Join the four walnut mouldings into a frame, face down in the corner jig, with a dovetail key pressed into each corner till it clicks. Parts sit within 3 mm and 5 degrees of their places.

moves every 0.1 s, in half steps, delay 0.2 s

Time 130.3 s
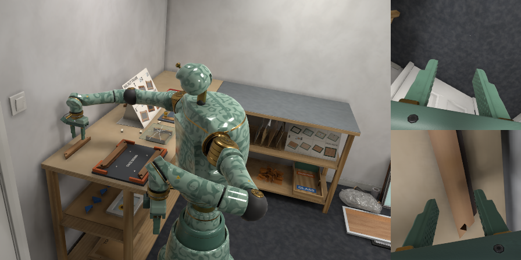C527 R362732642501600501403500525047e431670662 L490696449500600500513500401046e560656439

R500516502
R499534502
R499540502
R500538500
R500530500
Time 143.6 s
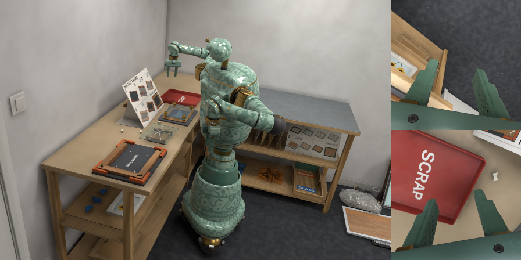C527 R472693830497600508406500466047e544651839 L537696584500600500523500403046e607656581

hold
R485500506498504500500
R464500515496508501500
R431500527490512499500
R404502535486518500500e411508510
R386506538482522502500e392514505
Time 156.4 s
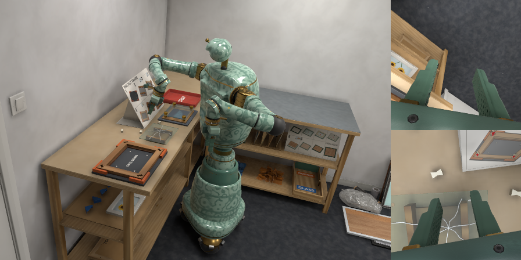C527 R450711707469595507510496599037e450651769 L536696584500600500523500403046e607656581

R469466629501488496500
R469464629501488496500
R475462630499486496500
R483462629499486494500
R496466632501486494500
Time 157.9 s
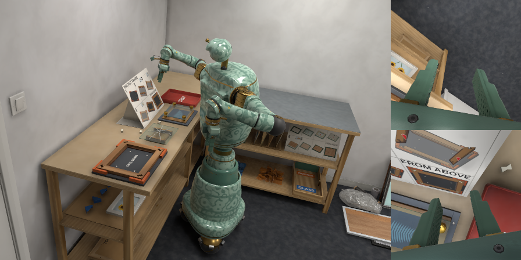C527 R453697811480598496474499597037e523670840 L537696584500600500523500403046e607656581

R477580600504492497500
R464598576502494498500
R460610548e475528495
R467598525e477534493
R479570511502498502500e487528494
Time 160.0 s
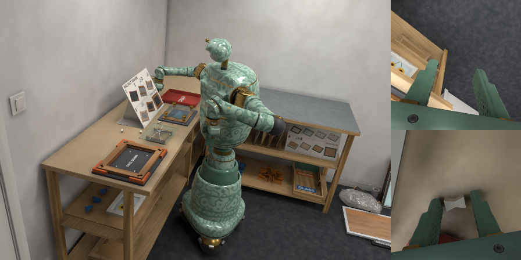C527 R443743838484599495466499594037e524682838 L536696584500600500523500403046e607656581

hold
hold
R502496500
R504482501500498500500
R510462501500496500500
R526430500500490500500e525478507
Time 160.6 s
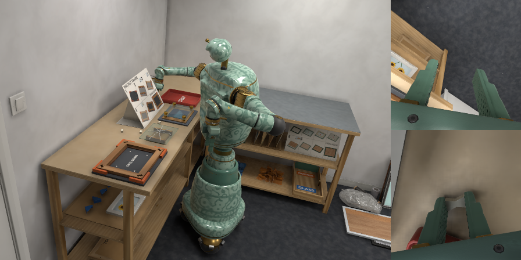C527 R443743838484599495466499594023e524682838 L536696584500600500523500403046e607656581

R544404498500478500500e540466509
R568402493500456498500e556456509
R585414487500436498500e565450505 Le500500500
R590440482500422498500e566456499
R584466481498422498500
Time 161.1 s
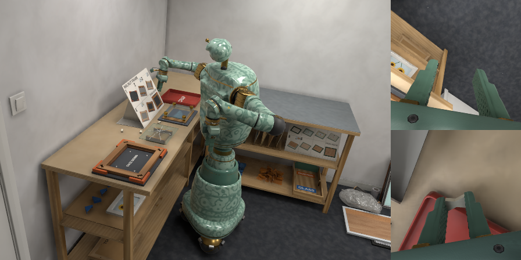C527 R452724838485599493450498586023e533675839 L536696584500600500523500403046e607656581

R562484484498438498500
R539494491500460498500
R520500495500480498500
hold
hold
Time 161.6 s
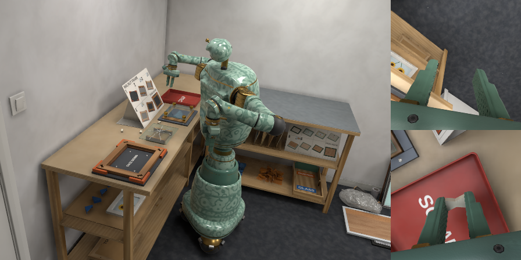C527 R470715834492599486411499545023e547665838 L537696584500600500523500403046e607656581

hold
B501502500
B504509498
B509519496
B514528495
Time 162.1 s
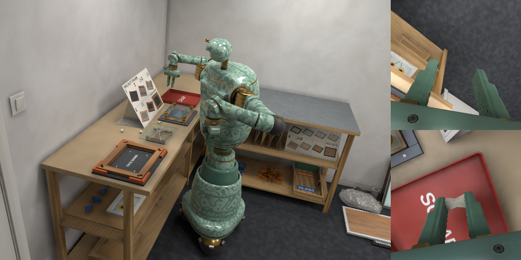C527 R471715833493599486409500542023e547665838 L536696584500600500523500403046e607656581

B519537493
B523545491
B525551490
B528555490
B530558489
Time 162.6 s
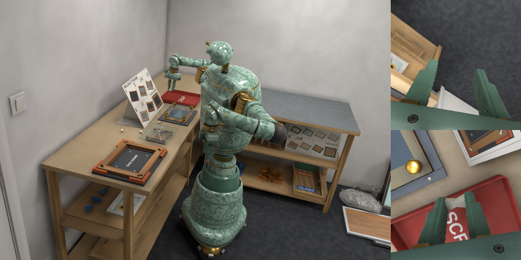C527 R474715814493599486410500545023e550665820 L533696563500600500520500402046e604656561

B530560489
B530560489
R502498500 B529558489
B527553490
B524547491
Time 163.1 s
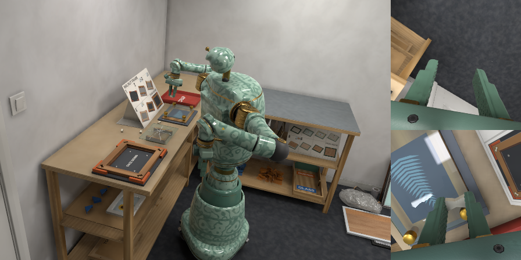C527 R478715783492599486412500548023e554665786 L527696530500600500516500401046e598656525

B520541492
B516533494
B512523496
B507513497
hold
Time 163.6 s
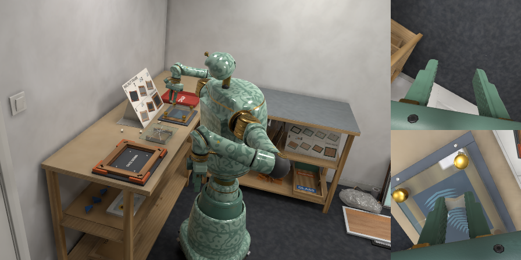C527 R480714760492599487414499551023e557665760 L522696506500600500514500401046e592656498

hold
hold
hold
hold
hold
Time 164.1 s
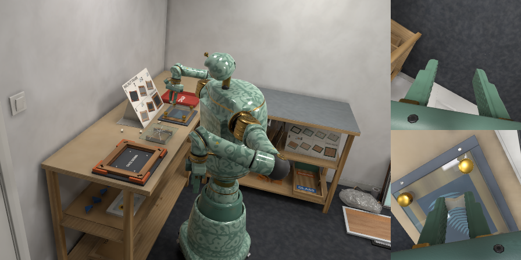C527 R481715759492599486414500551023e557665756 L521696504500600500513500401046e591656494

hold
R500502482500488500500
R498504457500474500500
R497508420500452500500e487498505
R497512392500434500500e471498509
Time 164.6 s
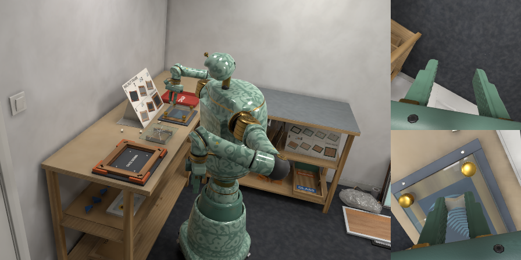C527 R480715756492599486411500546023e557665756 L521696504500600500513500401046e591656494

R495516376500422500500e458496514
R496516369498418500500e440498516
R495516366498418500500e413496517
R495516368498418499500e391492516
R495516368498416499500e371492510
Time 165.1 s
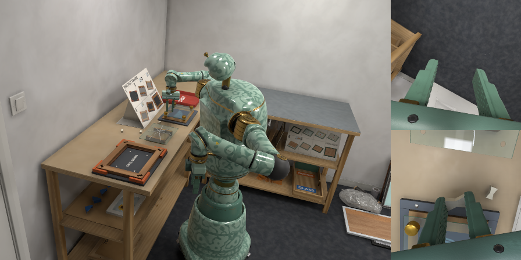C527 R479719726502599485402500482023e547663759 L521696504500600500513500401046e591656494

R496514369498416500500e353494496
R494514370498416500500e331492474
R492516370498416500500
R492516370498418500500
R491514368498418500500
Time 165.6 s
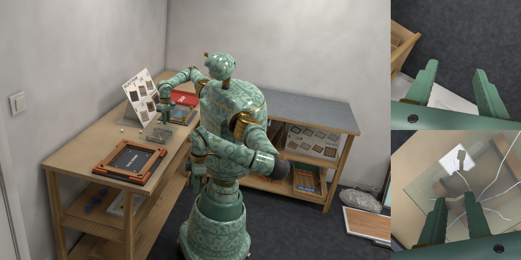C527 R477724690514599491442501418023e510661759 L521696504500600500513500401046e591656494

R491514368498416499500e341494367
R489516369498416499500e364492352
R488520373498420500500
R488522382498426500500
R493520409498444500500
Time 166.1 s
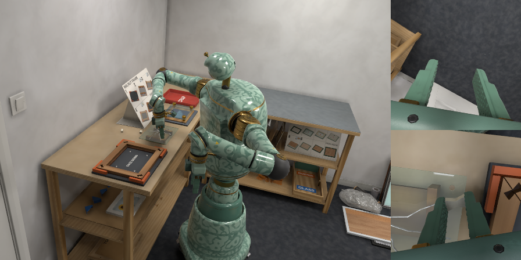C527 R475728656517598504515501401023e466659729 L521696504500600500513500401046e591656494

R494518442498464500500
R497510472498482500500
hold
R500500500499500502500
hold
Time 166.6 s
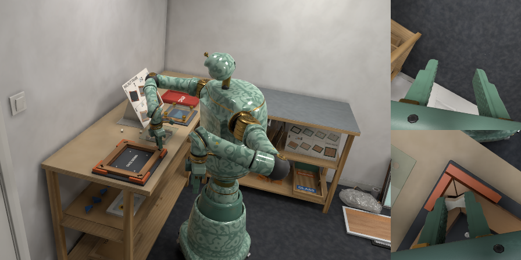C527 R473733638515598509551500414023e454660703 L521696504500600500513500401046e591656494

hold
R500504498
R500510498
R501510498498500499500
R500508500
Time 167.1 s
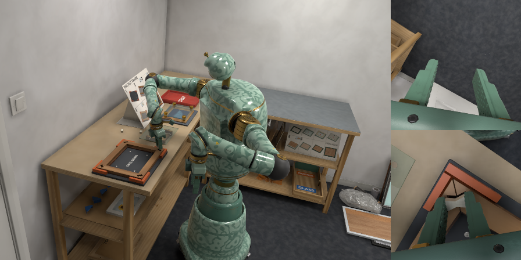C527 R473734638514599509550500414023e454660703 L521696504500600500513500401046e591656494

R500506500
R500508500
R500510500
R500510500
hold
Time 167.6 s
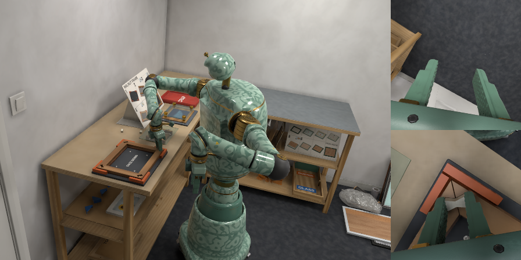C527 R473736638515599508550499414023e454662703 L521696504500600500513500401046e591656494

R502506500500500500500
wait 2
R500502502
R500500502500500500510
R502500500500500500507
R502500500
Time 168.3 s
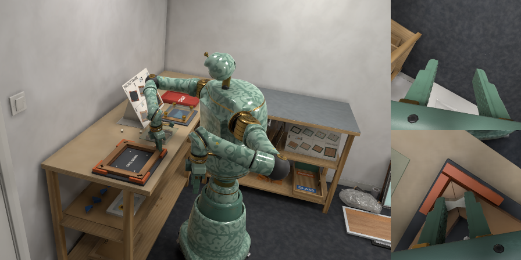C527 R473737638514599508550500414023e454662702 L521696504500600500513500401046e591656494

hold
R500498502
R500492502
R502486501
R507486504
R512490507
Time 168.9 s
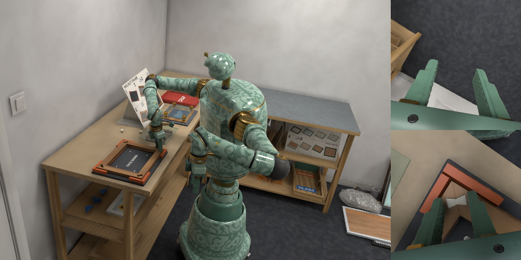C527 R473736638514599508550500414030e454662702 L521696504500600500513500401046e591656494

R510494506
hold
hold
R500500500500500500470
hold
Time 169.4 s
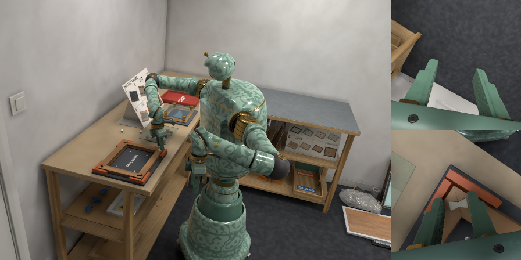C527 R475734639514599508550500414030e454660704 L521696504500600500513500401046e591656494

hold
hold
hold
R502506501
R502514501
R500518500
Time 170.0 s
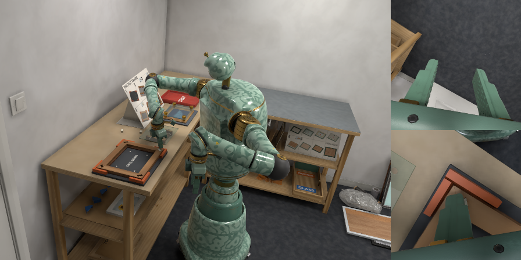C527 R475734639514599508550500414000e454661704 L521696504500600500513500401046e591656494

R500518500
R500516500
R500520500
hold
hold
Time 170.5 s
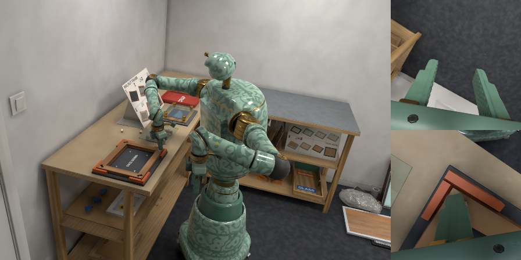C527 R475737639514599508550500414000e454662703 L521696504500600500513500401046e591656494

R498504500500502498500
R495490505500506498500
R491476523500520500500
R491468547499538502526
R490476578499562504500
R489492601499580506500
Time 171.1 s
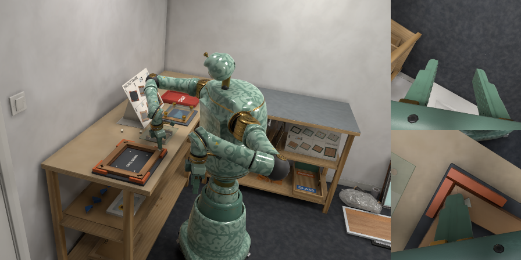C527 R474735641515599507544500410000e455661706 L520696504500600500513500401046e591656494

R488500612499586506500
R488500614501588506500
R488500614503590505500
R487500616503590505500
R485500617505590505500
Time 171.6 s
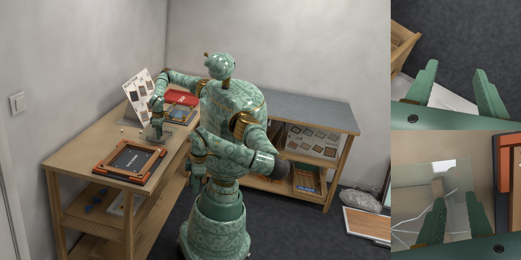C527 R470732667511599496476499403026e475661739 L521696504500600500513500401046e591656494

R485502617505590505500
R485502617507590502500e612498545
R485500619507590502500e603504529
R485500619507590502500e593506519
R485500619508588500500
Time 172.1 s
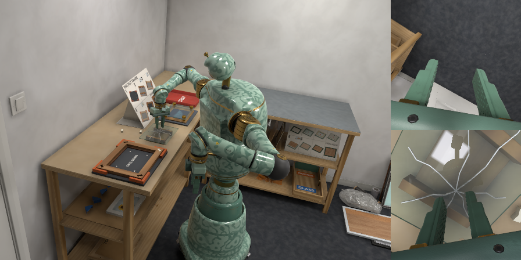C527 R467732698502600494411499454026e507660758 L521696504500600500513500401046e591656494

R486500614508586498500
R488500606506578499500
R490502580506560499500e532508503
R494500551504538499500
R495500524502518500500
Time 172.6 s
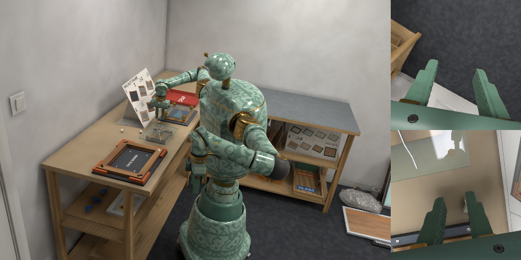C527 R463732729500600499405500531026e527661761 L521696504500600500513500401046e591656494

hold
hold
hold
hold
hold
hold
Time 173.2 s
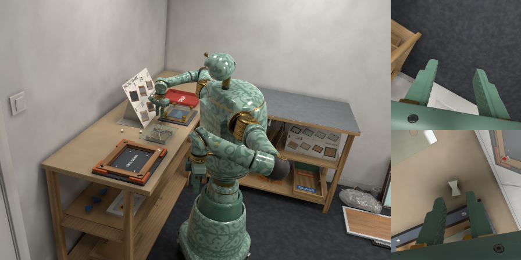C527 R462732736500600501412499547026e529662761 L521696504500600500513500401046e591656494

hold
R501518498500502500500
R501536498
R502542500
R500540500
R500532500
R500522500
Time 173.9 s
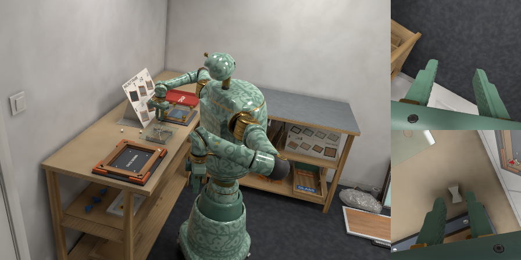C527 R463738736500600501412500548026e527662761 L521696504500600500513500401046e591656494

R502510500
hold
R500500500
R500500500
R500500500502500500474
